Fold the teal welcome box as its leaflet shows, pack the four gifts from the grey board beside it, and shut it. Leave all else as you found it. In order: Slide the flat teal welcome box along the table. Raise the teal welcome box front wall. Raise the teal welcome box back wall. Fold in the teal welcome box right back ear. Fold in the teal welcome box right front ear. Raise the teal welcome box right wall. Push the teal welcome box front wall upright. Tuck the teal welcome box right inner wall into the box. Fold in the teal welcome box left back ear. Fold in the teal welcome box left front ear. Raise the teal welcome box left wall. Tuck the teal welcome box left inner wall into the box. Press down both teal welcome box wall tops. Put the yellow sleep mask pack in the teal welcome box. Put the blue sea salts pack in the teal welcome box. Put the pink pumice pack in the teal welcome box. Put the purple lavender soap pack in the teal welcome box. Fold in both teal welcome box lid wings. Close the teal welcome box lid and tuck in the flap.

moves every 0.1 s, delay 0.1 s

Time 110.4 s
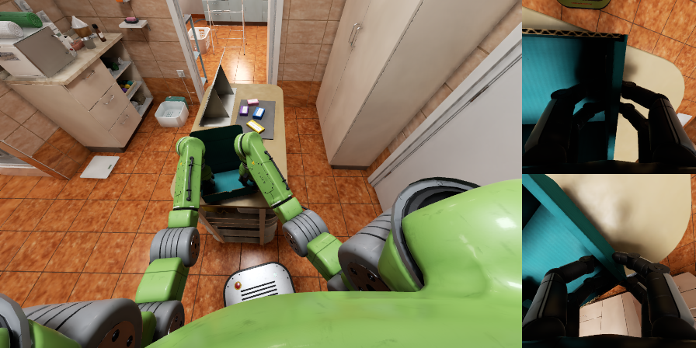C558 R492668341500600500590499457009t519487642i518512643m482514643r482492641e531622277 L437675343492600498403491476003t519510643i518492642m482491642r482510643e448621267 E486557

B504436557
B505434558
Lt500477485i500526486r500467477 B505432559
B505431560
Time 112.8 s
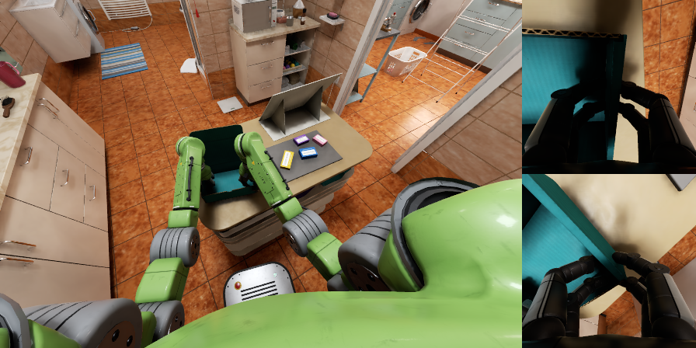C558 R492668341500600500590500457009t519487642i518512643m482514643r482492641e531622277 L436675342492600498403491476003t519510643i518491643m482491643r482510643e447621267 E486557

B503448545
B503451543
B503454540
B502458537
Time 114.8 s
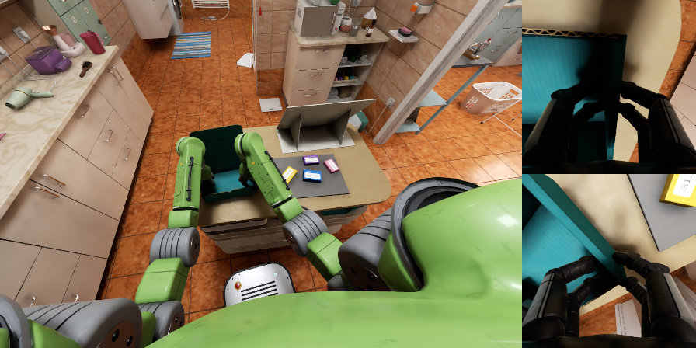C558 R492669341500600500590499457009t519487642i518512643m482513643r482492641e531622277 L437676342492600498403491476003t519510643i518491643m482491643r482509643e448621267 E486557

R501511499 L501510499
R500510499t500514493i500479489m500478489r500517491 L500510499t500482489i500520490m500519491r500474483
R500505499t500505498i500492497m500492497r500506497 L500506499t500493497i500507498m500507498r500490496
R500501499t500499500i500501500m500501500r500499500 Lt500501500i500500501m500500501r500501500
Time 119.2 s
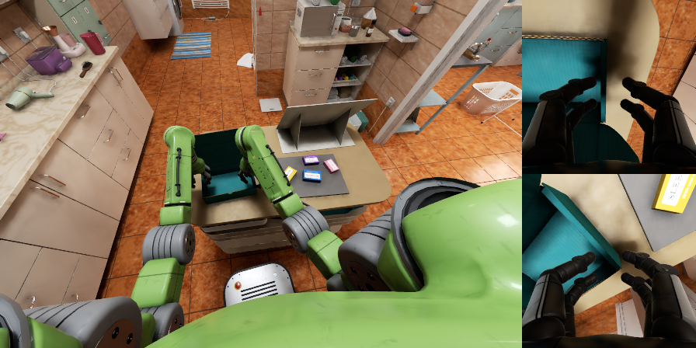C558 R493662345500600500590500456035t518474647i518526647m482526646r482474647e530618280 L432662342497600500403497477035t519526646i518475646m482474646r482526647e444615267 E486557

R503504506 L494505498
R502507501 L499507498
R501509498 L501508498500500500500
R501508499 L501509498
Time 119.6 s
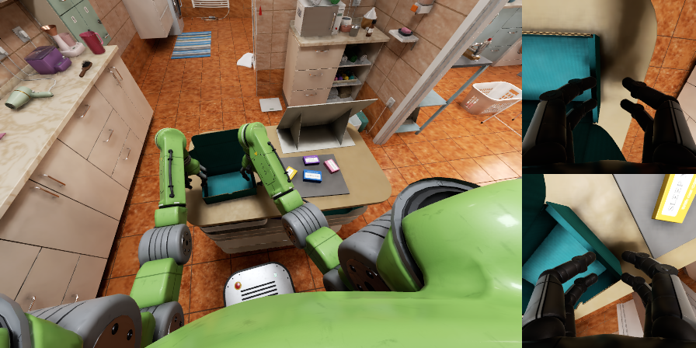C558 R495664347500600500589500455035t518475646i518526647m482526646r482474647e531619281 L430664342500600500403500477035t519526646i518475646m482475646r482526647e444616267 E486557

R501508499 L500509498
R501508499 L499509498i500498502m500498501
Li500497502m500497502
Rt501499501
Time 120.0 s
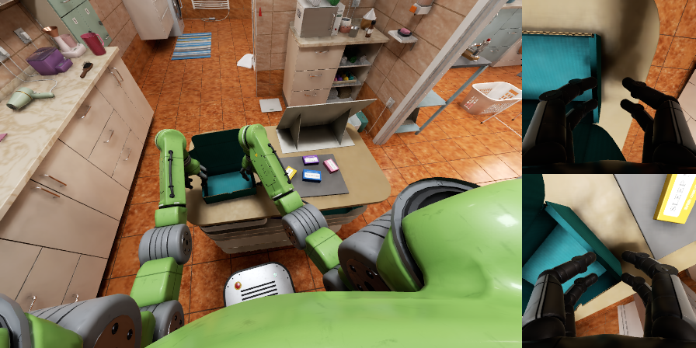C558 R494665348499600502590502455035t518475646i518526647m482526646r482474647e530620282 L430665343501600501403501477034t519526646i518476645m482476645r482526647e443616268 E486557

Li500496502m500497502
R501503499498501499500t501498502 L500504498i500496503m500497502
R502492499498503499500 L499492498m500496502
R506483500499512500500t500492502i500505500m500505500r500495500 L497479497500505500500t500497500i500501501m500501501r500497500
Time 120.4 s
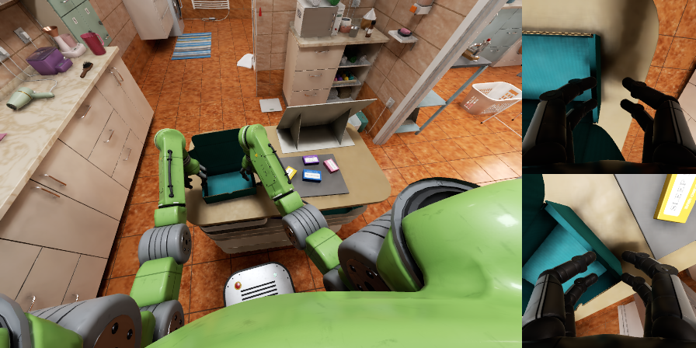C558 R495664348500600501589501454036t519474647i518526647m482526646r482474647e531619281 L430664342501600500403501477037t519526646i518473647m482473647r482526647e443615268 E486557

R511481499501530501500t500488500i500511500m500510500r500489500 L490470496504515498500t500495499i500509498m500509498r500491498
R516485497503545502500t499486499i500516500m500515500r500484500 L484469493507524496500t500487496i500522493m500522493r500480494
R518490498503551502500t500485499i500518500m500518500r500482500 L481469492508528494500t500500501i500502499m500502499r500499500
R518494502503551502500t500484499i500519500m500519500r500481500 L480470493508529494500t500503501m500495501r500506501
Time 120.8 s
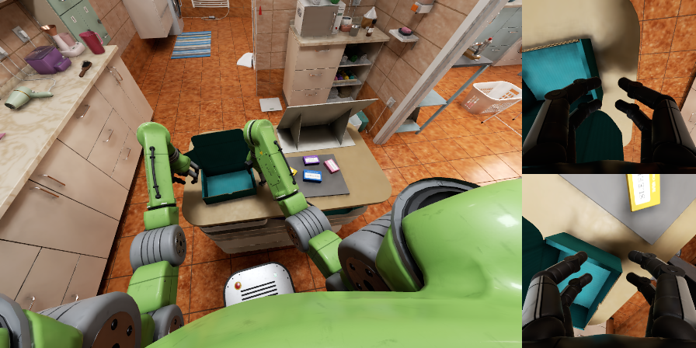C558 R500658347498600505550505414066t518458647i518540647m482540647r482460647e533621279 L424651340508599508400507507014t519517644i518487644m482487644r482513644e440612265 E486557

R517497508501551503500t500483500i500519500m500519500r500481500e505505503 L478471495507529494500i500490503m500490503r500510503
R518499512500551504500t500483500i500519500m500519500r500481500e505501505 L478472496507529494500
R520500514500551504500t500485500i500518499m500518499r500482499e505501507 L480472498508529494500
R523502515500551504500t500488500i500513499m500514500r500487499e505505508 L483473499509528495500
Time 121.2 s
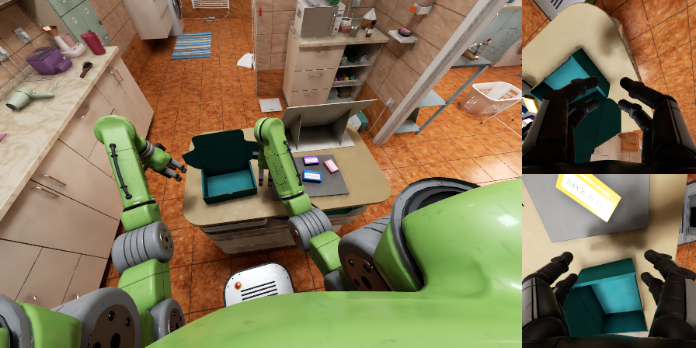C558 R508658352498600508477507403110t519437647i518564647m482563647r482437647e536623280 L416640339521597513414512549030t519523646i518477647m482477646r482523646e433607265 E486557

R526502515500551505500t500492500m500508500 L486474500510528496500
R528503514500545504500t500495500 L489477503511528498500
R530504511500532504500 L490477506513528499500
R534507508499511503500t500500499 L493481507511523499500
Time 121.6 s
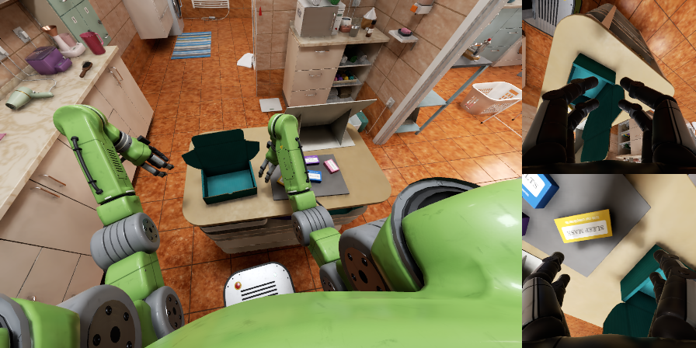C558 R519659358496600509424503435126t519428647i518571646m482571647r482430646e539626283 L411630341531593517442504581030t519523646i518477647m482477646r482523646e427600268 E486557

R542511505499484502500t500501500 L496490503506512499500
R540511503499472502500 L500497500
R525506500500481501500
R508501499
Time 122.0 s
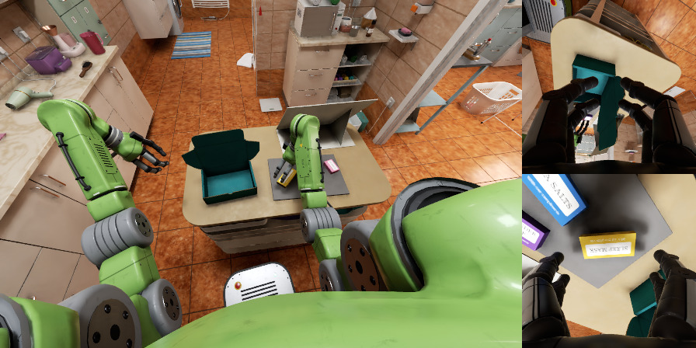C558 R533663360491599506442499419125t519429647i518571646m482571647r482430646e544626283 L410627342534592519451500587030t519523646i518477647m482477646r482523646e425599269 E486557

L500499499500500500500
R499499499500500500500
Le503488496
hold
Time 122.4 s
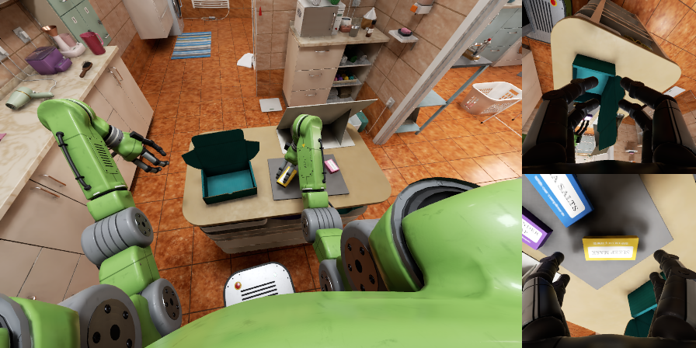C558 R534663360491599506442500418125t519429647i518571646m482571647r482430646e544626284 L410627342534592519451501587030t519523646i518477647m482477646r482523646e426599269 E486557

R500507499t500501500i500499500m500499500r500501500
R499526498 L501499498
R498539498500501500500m500499500
R499539498
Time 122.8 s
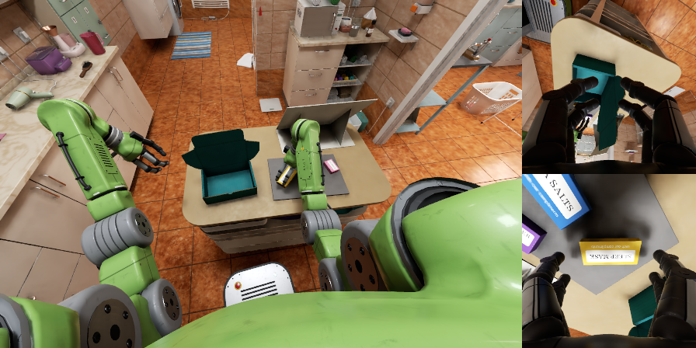C558 R533672360491599505442499419123t519430647i518570646m482570647r482431647e544630282 L409627342534592519451500587030t519523646i518477647m482477646r482523646e425599269 E486557

R500529499
R500514499
R500503498
hold
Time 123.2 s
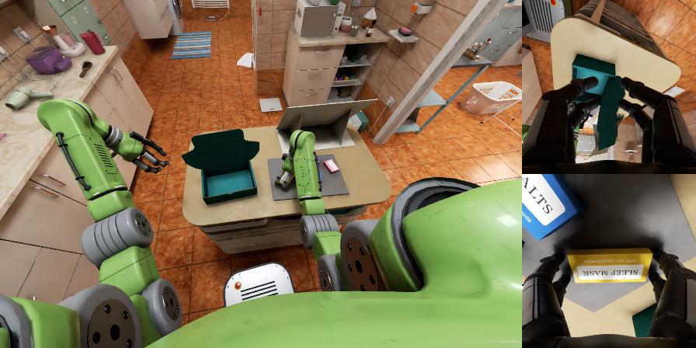C558 R533680360491599506441499419123t519430647i518570646m482570647r482431647e544633280 L410627342534592519451501587030t519523646i518477647m482477646r482523646e425599269 E486557

Rt500504500i500495500m500496500r500505500
hold
Rt500504500i500495500m500496500r500505500
Rt500503500i500495500m500496500r500505500
Ri500495500m500496500r500505500
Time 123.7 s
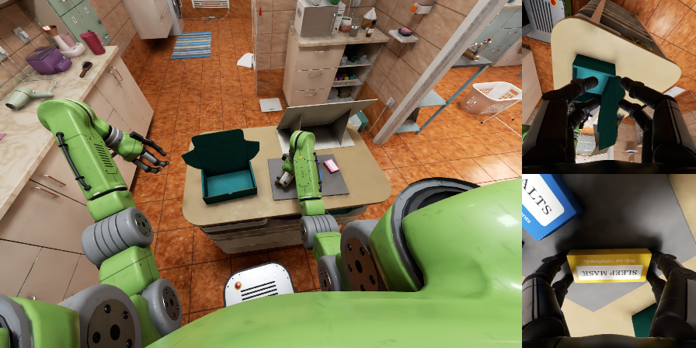C558 R533680360491599506441500419112t519435647i518563647m482565647r482437647e544633280 L410627342534592519451501587030t519523646i518477647m482477646r482523646e425599269 E486557

Rt500502500i500495500m500496500r500505500
Rt500503499i500500501m500497499r500499500
Rt500503499i500501500m500496499r500499500
Rt500502500m500501500
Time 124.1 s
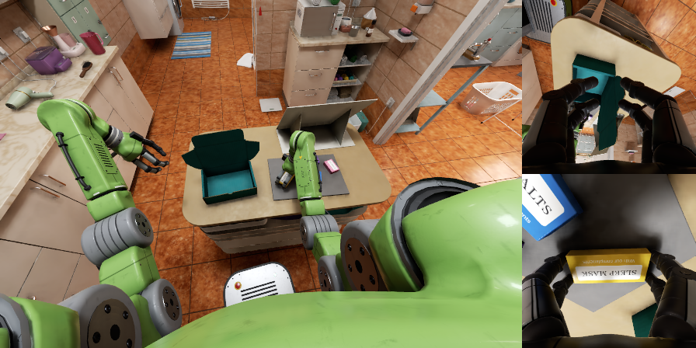C558 R533680360491599506441500419108t519438646i518562647m482562646r482437646e544633280 L410627342534592519451501587030t519523646i518477647m482477646r482523646e425599269 E486557

Rt500502501i500493501m500495501r500508501
Rt500506502i500487502m500489503r500514502
Rt500509502i500482502m500483502r500517502
hold
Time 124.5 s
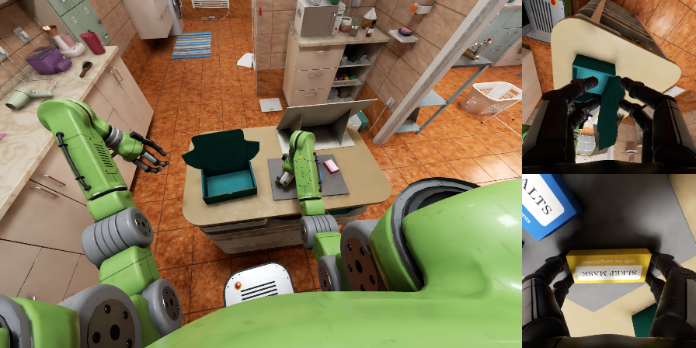C558 R533680360491599506441500419104t519439647i518559647m482560647r482440647e544633280 L410627342534592519451501587030t519523646i518477647m482477646r482523646e425599269 E486557

Rt500509501i500485501
Rm500486502r500516502
Ri500486501
hold
R500491499
R500470499
R497453500
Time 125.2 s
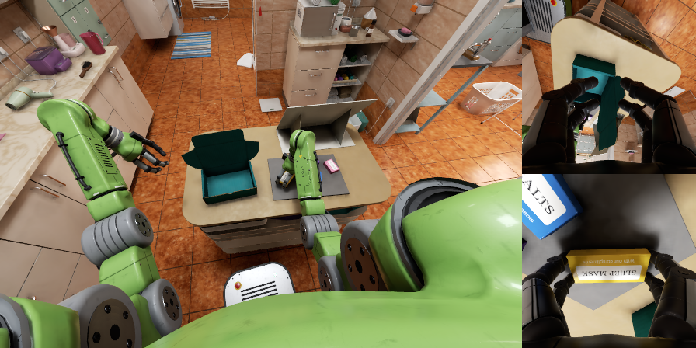C558 R533675359491599506441500419104t519440647i518559647m482560647r482440647e544632281 L409627342534592519451501587030t519523646i518477647m482477646r482523646e425599269 E486557

R489452499500502500500
R476463498500506500500
R459479497499512500500
R445490497499517500500
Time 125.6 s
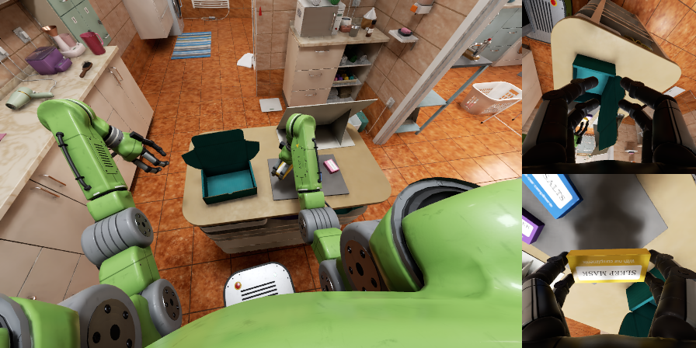C558 R523659359492599507434500425104t519440647i518559647m482560647r482440647e540626284 L409627342534592519451501587030t519523646i518477647m482477646r482523646e425599269 E486557

R439497497500518500500
R437498497500518500500
R437499496500518501500
R437499496500518501500
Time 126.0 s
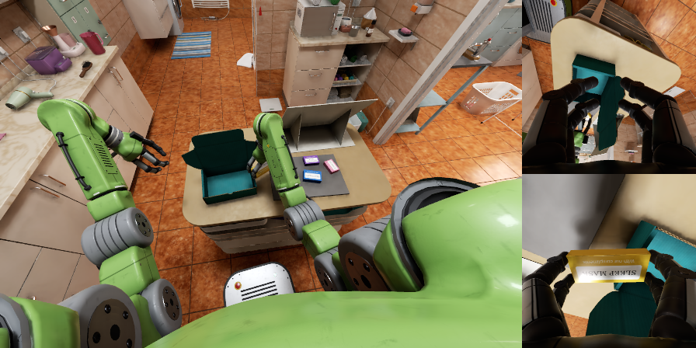C558 R497659358495600508416501445104t519440647i518559647m482560647r482440647e530626288 L410627342534592519451501587030t519523646i518477647m482477646r482523646e426599269 E486557

R437499496500518501500
R437498496501519501500
R437498496501519501500
R446498497500515501500
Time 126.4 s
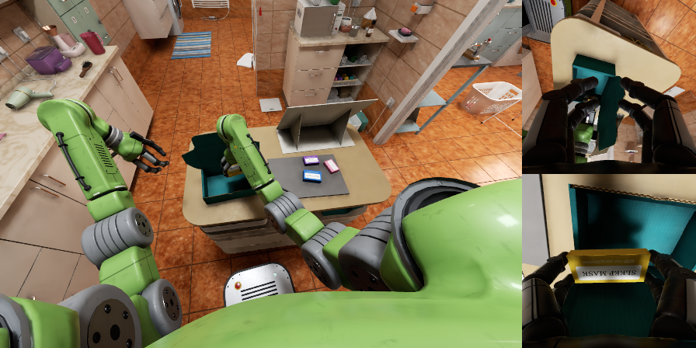C558 R470659357498600510405501470104t519440647i518559647m482560647r482440647e515623293 L410627342534592519451500587030t519523646i518477647m482477646r482523646e426599269 E486557

R471498498500508502500
hold
R503499499501500501500
hold
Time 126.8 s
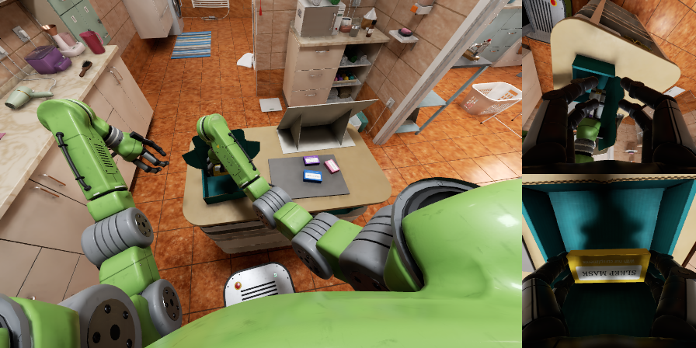C558 R462659356498600510403500477104t519440647i518559647m482560647r482440647e511621294 L410627342534592519451501587030t519523646i518477647m482477646r482523646e426599269 E486557

hold
R501499500500500501500
R500501500
R501514499
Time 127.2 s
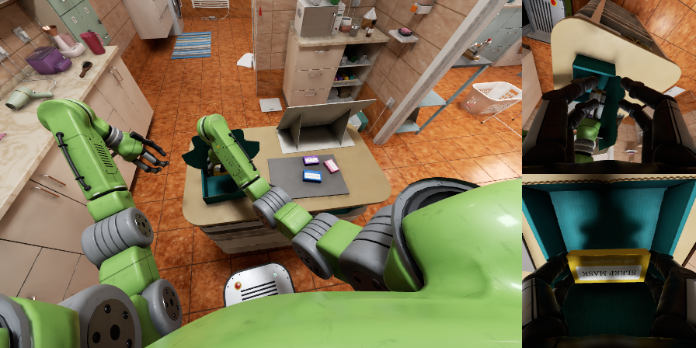C558 R462659357497599510403500477104t519440647i518559647m482560647r482440647e511622294 L410627342534592519451501587030t519523646i518477647m482477646r482523646e426599269 E486557

R502530498
R503539497
R502539497
R502534498
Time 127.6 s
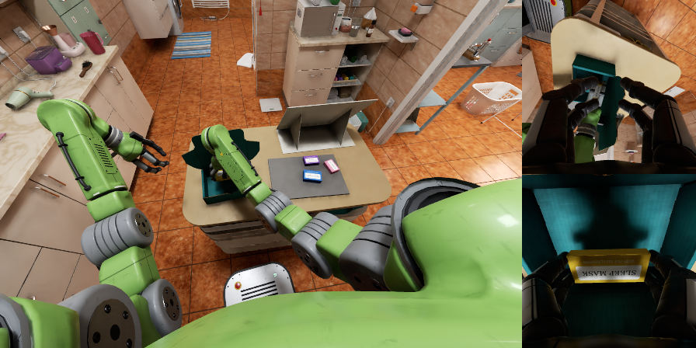C558 R462673356498600510403500477104t519440647i518559647m482560647r482440647e513627292 L410627342534592519451501587030t519523646i518477647m482477646r482523646e426599269 E486557

R502528498t500507501i500488501m500488501r500513501
R501516499t500503501i500495501m500495501r500505501
R501506499t500499500i500501500m500501500r500499500
Rt500499500i500501500m500501500r500499500
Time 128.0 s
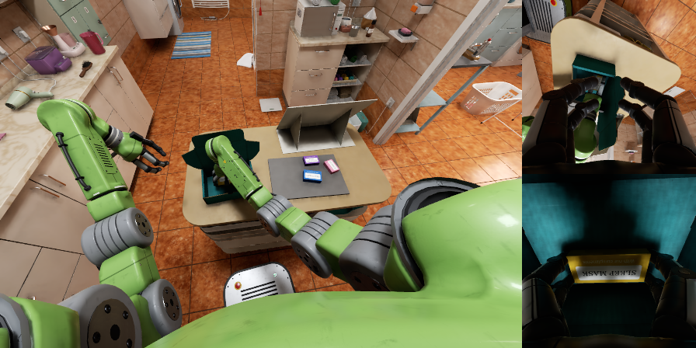C558 R462681356497599510403500477106t519438647i518561647m482561647r482439647e514629291 L410627342534592519451501587030t519523646i518477647m482477646r482523646e426599269 E486557

Rt500499500i500501500m500502500r500499500
Rt500498500i500502500m500502500r500498500
Rt500495500i500504500m500504500r500496500
Rt500495500i500506500m500505500r500495500
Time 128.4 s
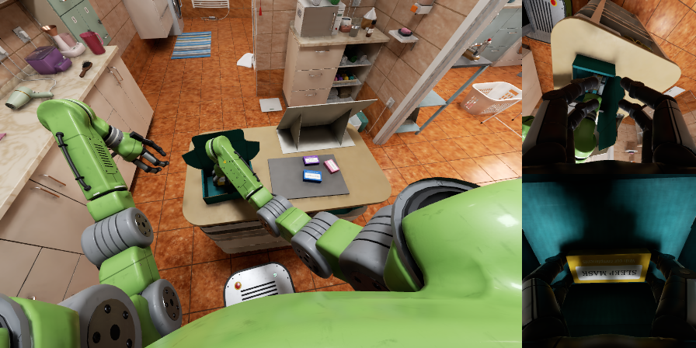C558 R462681356497599510403500477112t519435647i518564647m482564647r482436647e514629291 L410627342534592519451501587030t519523646i518477647m482477646r482523646e426599269 E486557

Ri500504500
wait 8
R502499499
hold
R502499500
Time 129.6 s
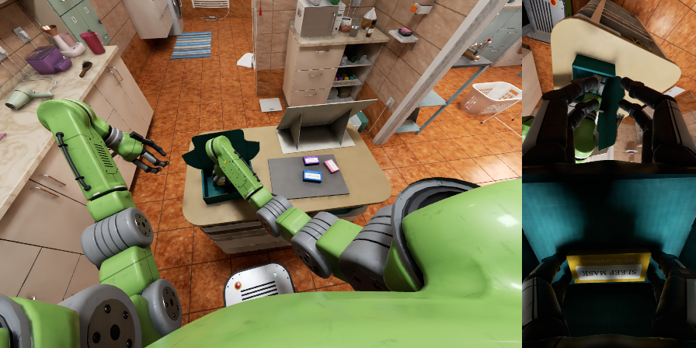C558 R462681356497599510403500477120t519432647i518568647m482568647r482432647e514629291 L410627342534592519451501587030t519523646i518477647m482477646r482523646e426599269 E486557

hold
hold
R501475498
R503451497
R508444498500501500500
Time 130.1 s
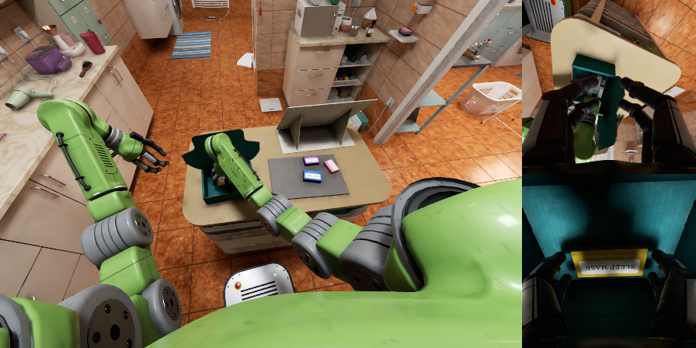C558 R463672355497599510403499477120t519432647i518568647m482568647r482432647e514627291 L410627342534592519451501587030t519523646i518477647m482477646r482523646e426599269 E486557

R517453498500502499500t500503500i500498500m500498500r500503500
R535471500499504499500t500505500i500495500m500492500r500505500
R553488502499506500500m500491500r500505500
R564499503499507500500t500503500i500496500m500496500r500505500
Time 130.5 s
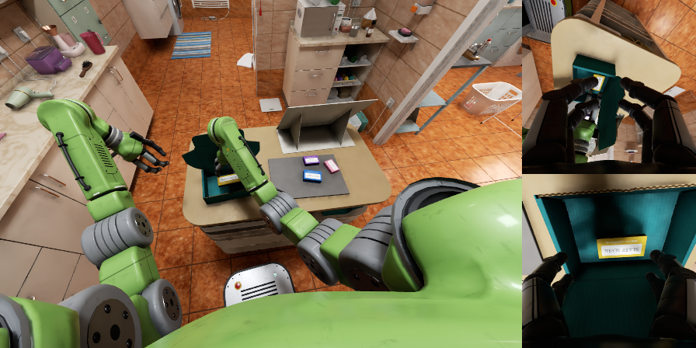C558 R476659356497599510402499482111t519436647i518563647m482561647r482437647e520626291 L410627342534592519451501587030t519523646i518477647m482477646r482523646e426599269 E486557

R568502503500507499500i500496500m500497500r500505500
R569503503500507499500t500502500i500496500
R568503502499507499500t500503500r500502500
R568503503499507499500t500504500
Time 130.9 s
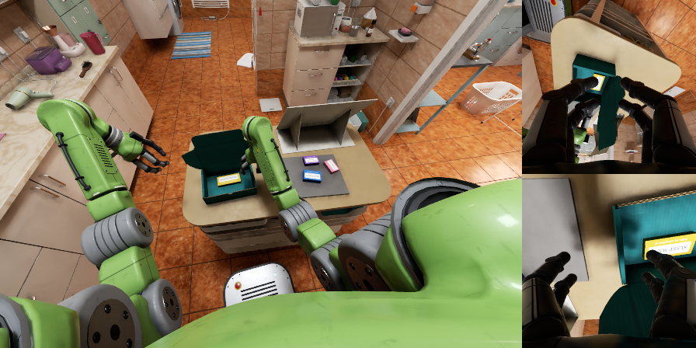C558 R504660357498599511400499492104t519439647i518559647m482559647r482441647e532630286 L410627342534592519451501587030t519523646i518477647m482477646r482523646e425599269 E486557

R568503503500508499500i500495501m500495500r500506501
R568504503500508499500t500500499i500499500m500500499r500501500
R568503503500507499500t500501500i500497500m500497500r500503500
R568503503500507499500t500500499i500502500m500503500r500497500
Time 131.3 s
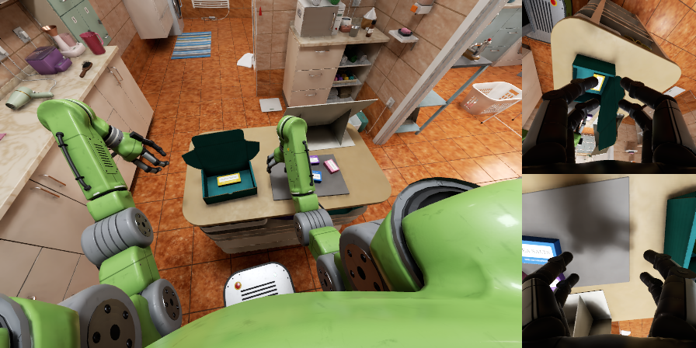C558 R532661359499599511400499502099t519441647i518557647m482557647r482444647e542632283 L410627342534592519451501587030t519523646i518477647m482477646r482523646e425599269 E486557

R568503502500507499500i500502500m500502500r500498500
R568503502500507499500
R564503502500507499500
R540502501
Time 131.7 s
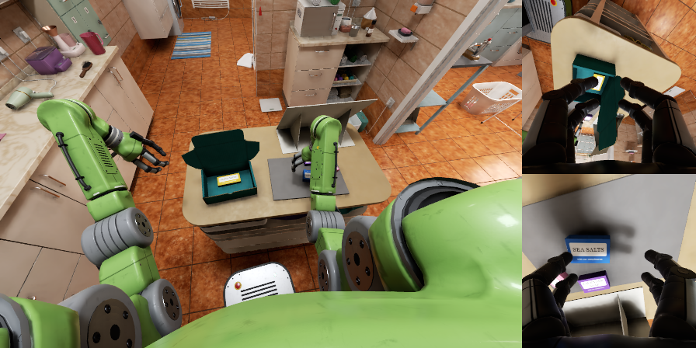C558 R559663361500599510401499512100t519442646i518558647m482558647r482442647e550632284 L409627342534592519451501587030t519523646i518477647m482477646r482523646e425599269 E486557

R516499500t500500501
hold
R499499499500501499500
hold
